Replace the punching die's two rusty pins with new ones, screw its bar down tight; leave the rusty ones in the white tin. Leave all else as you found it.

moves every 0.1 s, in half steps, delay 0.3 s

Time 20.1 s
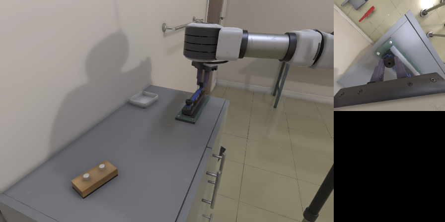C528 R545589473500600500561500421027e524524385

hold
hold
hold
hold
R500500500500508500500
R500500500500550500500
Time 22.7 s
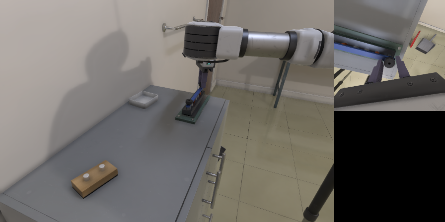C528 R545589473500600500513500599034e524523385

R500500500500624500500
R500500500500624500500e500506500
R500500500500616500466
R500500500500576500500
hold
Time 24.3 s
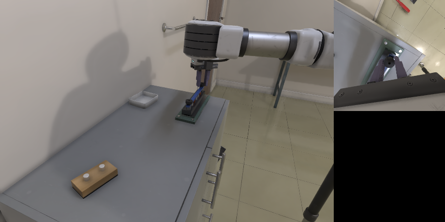C528 R545589473500600500586500552027e524522385

R500500500500376500500
R500500500500376500500e500502500
R500500500500376500500
R500500500500374500500
R500500500500374500500
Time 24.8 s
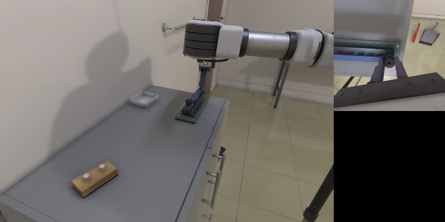C528 R545589473500600500502500600027e524522385

R500500500500376500500
R500500500500376500500
R500500500500376500500
R500500500500374500500e498516498
R500500500500374500500
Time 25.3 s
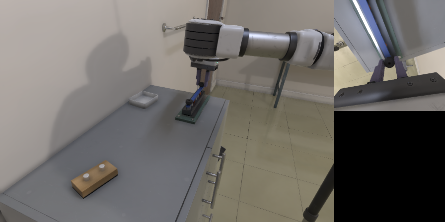C528 R545589473500600500406500535027e524522385

R500500500500374500500
R500500500500376500500
R500500500500376500500
R500500500500376500500
R500500500500374500500e500506500
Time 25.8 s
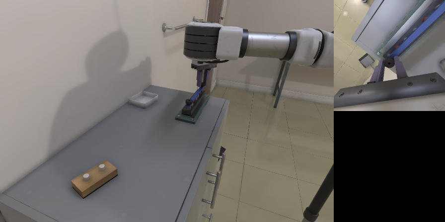C528 R545589473500600500421500438027e524523385

R500500500500374500500
R500500500500376500500
R500500500500384500510
R500500500500424500507
hold
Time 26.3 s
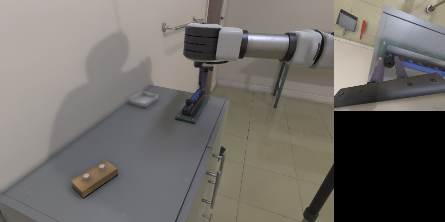C528 R545589473501600500532500405027e524524385

hold
R500500500500508500500
R500500500500548500500
R500500500500592500500e498508500
R500500500500614500500
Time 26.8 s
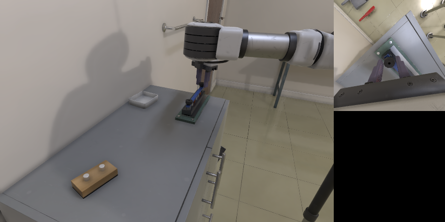C528 R545589473501600500560500420034e524523385

R500500500500618500500
R500500500500618500500
R500500500500618500500
R500500500500620500500
R500500500500620500500
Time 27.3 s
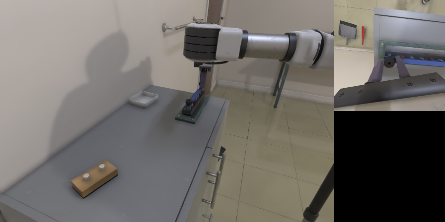C528 R545589473500600500480500402034e524524385

R500500500500618500500
R500500500500618500500
R500500500500620500500
R500500500500620498500
R500500500500618498500
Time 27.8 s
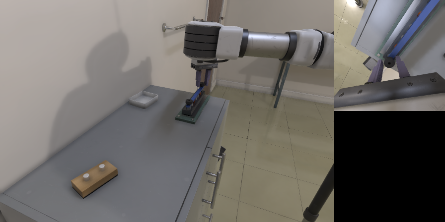C528 R545589473500600500402500481034e524523385

R500500500500618500500
R500500500500620500500
R500500500500620500500e500504500
R500500500500618500500
R500500500500618500500
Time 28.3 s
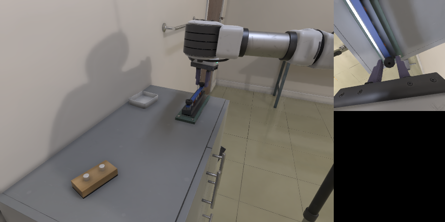C528 R545589473500600500437500577034e524522385

R500500500500618500500
R500500500500620500500
R500500500500620500500
R500500500500618500500
R500500500500618500500
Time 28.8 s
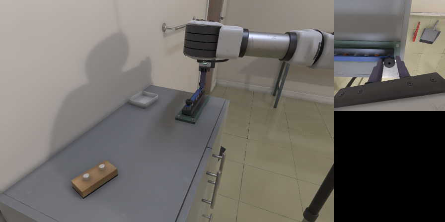C528 R545589473500600500527500596034e524523385

R500500500500612500466
R500500500500572500500
R500500500500528500500
hold
hold
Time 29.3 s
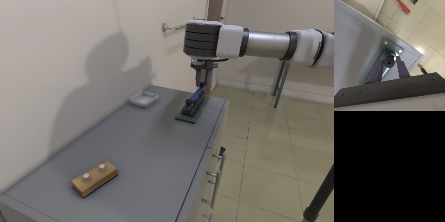C528 R545589473501600500596499527034e524522385

hold
R500500500500492500500
R500500500500452500500
R500498500500408500500e500502500
R500498500500386500500
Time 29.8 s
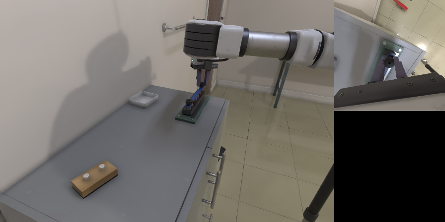C528 R545589473501600500597499524025e524522385

R500496500500382500500
R500496500500382500500e500500500
R500496500500382500500
R500496500500380500500
R500496500500380500500e500504500
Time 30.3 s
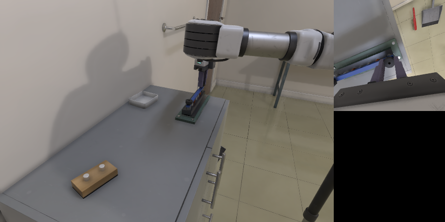C528 R545589473500600500537500593025e524522385

R500496500500380500500
R500496500500382500500
R500496500500382500500
R500496500500380500500
R500496500500380500500e500504500
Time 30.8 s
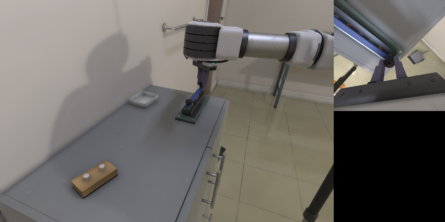C528 R545589473501600500444500583025e524523385

R500496500500382500500
R500496500500382500500
R500496500500380500500
R500496500500380500500
R500496500500380500500e500504502
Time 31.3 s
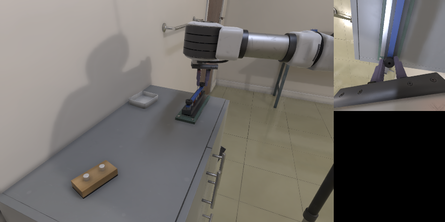C528 R545589473500600500400500492025e524523385

R500496500500382500500
R500496500500382500500
R500494500500380500500
R500494500500380500500
R500494500500380500500
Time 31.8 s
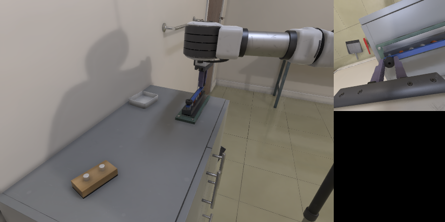C528 R545588473500600500470500405025e524523385

R500498500500388500500
R500502500500430500500
R500502500500472500500
hold
hold
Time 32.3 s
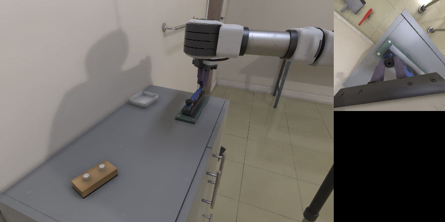C528 R545588473500600500557500418025e524522385

R498486500
R492472500
R466466507
R438476512
R419496516
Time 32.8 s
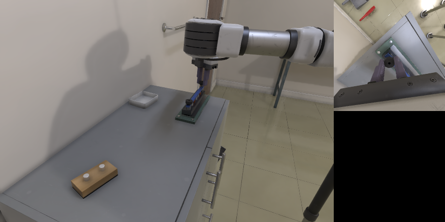C528 R545585473500600500562500421025e524521385

R419518518
R440554512
R468584506
R489592502
R498580502
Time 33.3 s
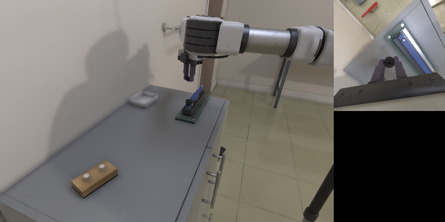C528 R528585476501600500562499421025e524520386

R500556500
R500534500
R500516500
hold
hold
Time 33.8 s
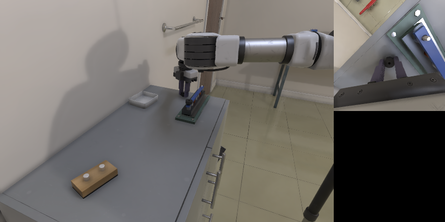C528 R526605476500600500561499421025e524530387

hold
R500502500500500500521
hold
hold
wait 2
R502498498
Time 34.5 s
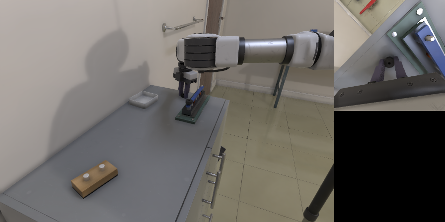C528 R526605477500600500561500421026e524530387

R502494498
R500476500
R500454500500506500500
R500430500500532500500
R500418498500562500500
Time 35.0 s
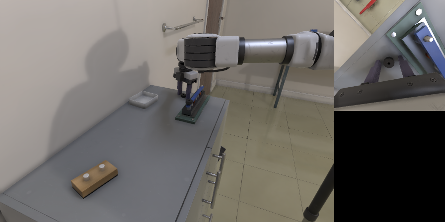C528 R526605476500600500561500421046e524530387

R499422494500590500500
R499434485498608500500e498476487
R499446473498616500500e497484473
R500456461500620500500e497484465
R500468451500620500500
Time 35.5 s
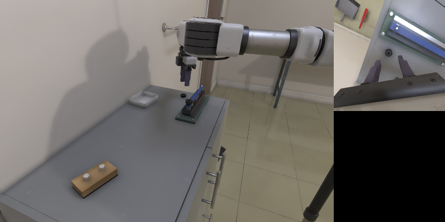C528 R526586476500600500516500401046e524521386

R499478445500618500500
R500490441498618498500
R498496438498620498500
R498500438500620500500
R498502438500618500500
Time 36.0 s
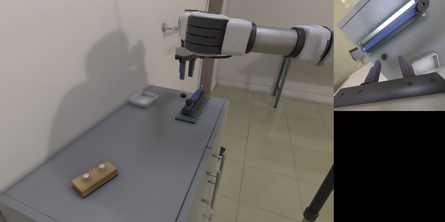C528 R526577462500600500415500447046e523517372

R498502438500618500500
R498500438498620500500
R498500438498620500500
R500502439500620500500
R499504436500618498500
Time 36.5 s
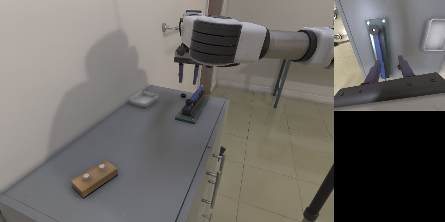C528 R525577448500600500408500540046e525518359

R498508438498612498500e518516440
R500516449498584500500
R501524464500552500500
R500518480500524500500
R500508492
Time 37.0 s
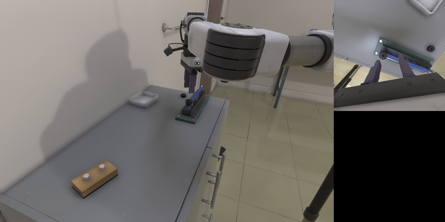C528 R525578432501600500487500599046e529520343

hold
hold
R500518500
R502536500
R502542500
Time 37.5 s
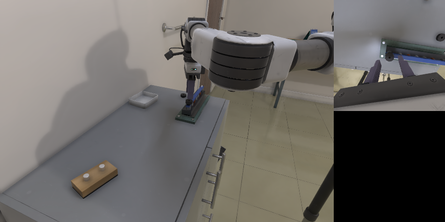C528 R525581428500600500503500600046e531523338

R500536500
R498522500
R500508500
hold
R500498500500500500460
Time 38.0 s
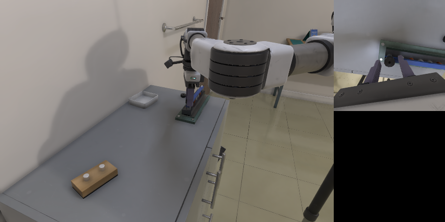C528 R526589428501600500503500600046e531526338

R500500500500500500460
R500500500500500500460
hold
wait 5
R500500500500500500465
hold
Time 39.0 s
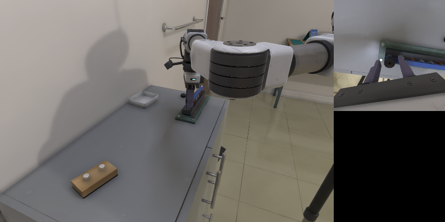C528 R526589428501600500503500600043e531527338

hold
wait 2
R500500500500452500500
R500500500498404500500e499512504
R500500500498380500500
R500500500498380500500
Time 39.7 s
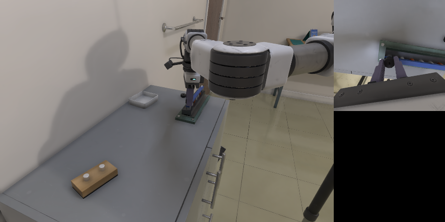C528 R526589428501600500500500600025e531527338

R500500500498380500500
R500500500498380500500e500512502
R500500500498378500500
R500500500498378500500
R500500500498378500500e500512500
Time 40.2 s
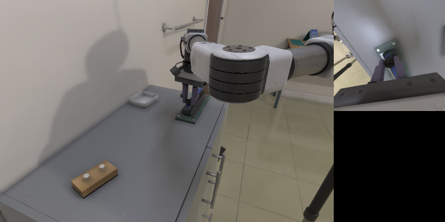C528 R526589428500600501408500539025e531530338

R500500500500380500500
R500500500500380500500
R500500500498378500500e501518504
R500500500500378500500
R500500500500380500500
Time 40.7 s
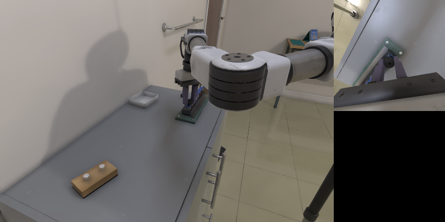C528 R526589428500600500416501445025e531532338

R500500500500380500500
R500500500500378500500
R500500500500378500500e502520500
R498500500500380500500
R498500500500380500500e503524505
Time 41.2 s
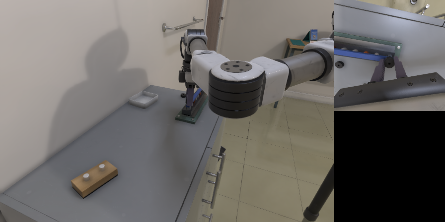C528 R526589428500600500510500400025e532536338

R500500500500386500510
R500500500500426500509
hold
R498500500500496500500
hold
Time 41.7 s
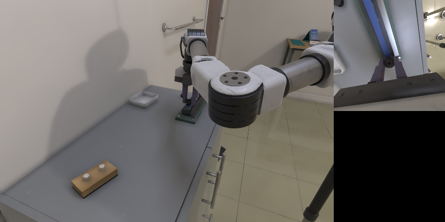C528 R526589428500600501591500458025e533541339

R500500500
R502500500500508500500
R502500500500550500500
R500500500500596500500
R500500500500620500500
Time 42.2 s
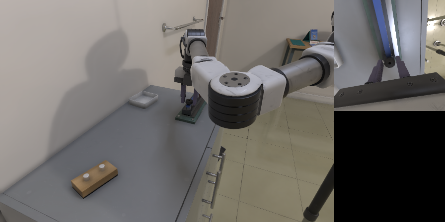C528 R525589428500600500592500461034e533542339

R500500500500624500500e498486502
R500500500500624500500
R500500500500624500500
R500500500500624500500
R500500500500624500500
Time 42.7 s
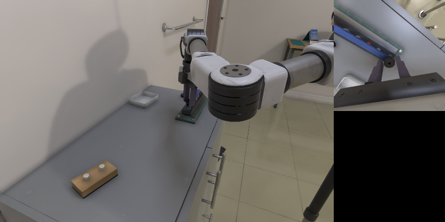C528 R526589428500600500517500401034e532537338

R500500500500624498500
R500500498500626498500e500492500
R500500500500626500500
R500500500500624500500
R500500500500624500500
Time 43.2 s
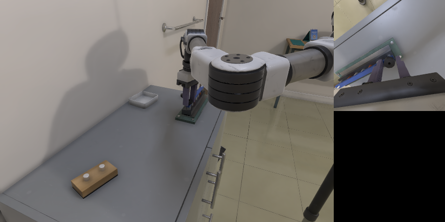C528 R526589428501600500419501442034e531532338

R500500500500624500500
R500500500500624498500e500496500
R500500500500626498500
R500500500500626498500
R500500500500624500500
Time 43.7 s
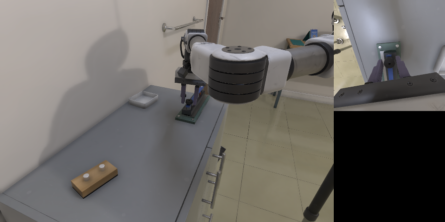C528 R526589428500600500407500538034e531529338

R500500500500624500500
R500500500500624500500e500496502
R500498500500624500500
R500500500500626500500
R500500500500626498500
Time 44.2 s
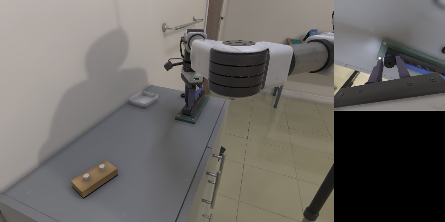C528 R526589428500600500505500600034e531527338

R500500500500616498466e500498502
R500500500500574500500
R500500500500530500500
hold
hold
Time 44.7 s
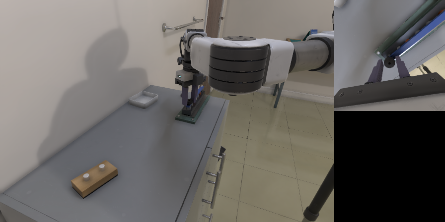C528 R526589428501600500586499550034e531525338

hold
R500500500500490500500
R500500500500450500500
R500500500500404500500
R500500500500380502500
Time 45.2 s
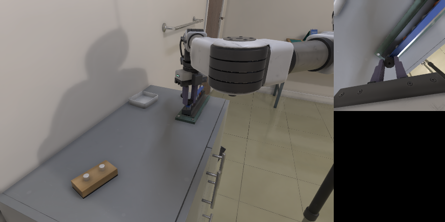C528 R526589428501600500587499549026e531525338

R500500500500376502500e500510498
R500500500500376500500
R500500500500376500500
R500500500500374500500e500508498
R500500500500374500500
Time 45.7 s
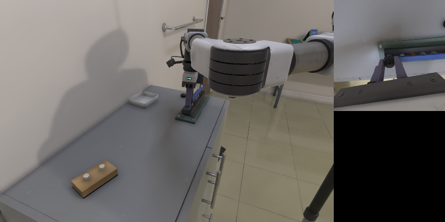C528 R526589428500600500516500599026e531526338

R500500500500376500500e502518502
R500500500500376500500
R500500500500374500500
R500500500500374500500
R500500500500376500500
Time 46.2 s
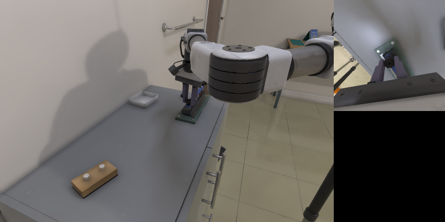C528 R526589428500600500412500548026e531529338

R500500500500376500500e502518500
R500500500500376500500
R500500500500374500500
R500500500500374500500
R500500500500376500500e502520502
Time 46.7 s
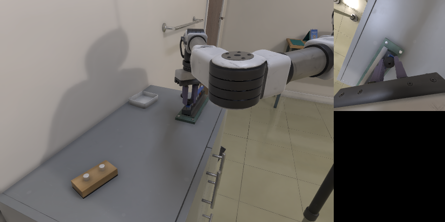C528 R526589428501600500413501451026e531532338

R500500500498376500500
R498500500498376500500
R498500500498374500500
R498500500498374502500e502520502
R500500500498376502500
